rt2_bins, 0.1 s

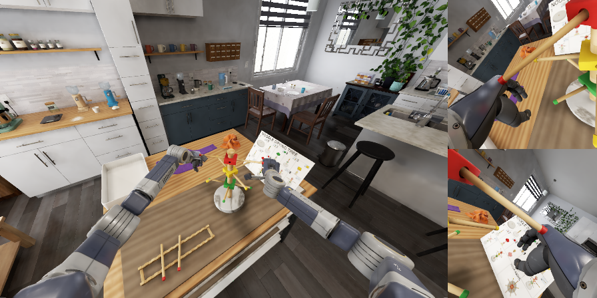R 686 -215 1144, 52 -10 -85, 83 -20 53, 25, tips 14 27 124, 24 67 125, 6 67 125, -10 40 66, -21 39 60. L 722 144 1127, 8 -4 -100, -98 20 -8, 26, tips 15 -26 124, 24 -67 125, 6 -67 125, -10 -40 66, -22 -39 60. Base. Head 0 37. Camera 123 1 1713, 79 0 -61, 0 -100 0

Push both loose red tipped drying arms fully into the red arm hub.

0 129 130 128 128 128 128 188 128 128 128 128 128 128 128 128 128 128 128 128 128 128 128 128 126 128 128 128 128 188 128 128 128 128 128 128 128 128 128 128 128 128 128 128 128 128 128 128 128 128
